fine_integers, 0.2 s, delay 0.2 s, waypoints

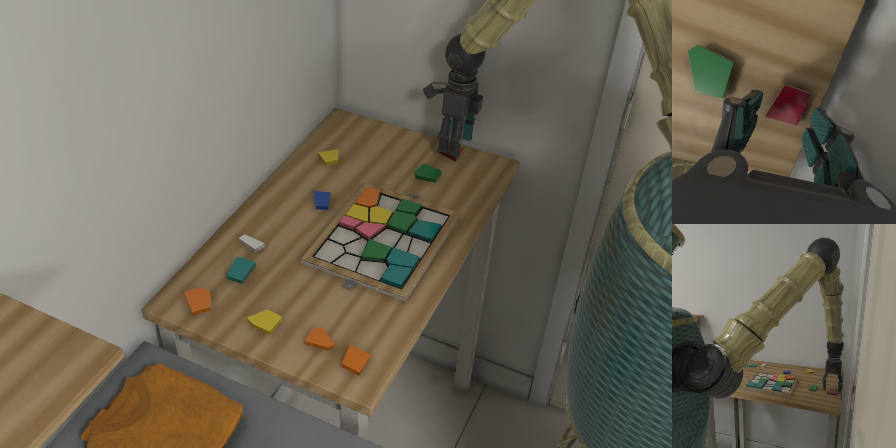R 661 -493 43, 0 0 -100, 7 -100 0, 64. Base. Camera 28 978 1173, 41 -63 -66, -84 -55 -1
66143,-49346,4310,-31377,-1099,14,6357,0,0,0

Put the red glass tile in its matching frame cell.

66311,-49237,3110,-31430,-1345,14,6359,36,0,9
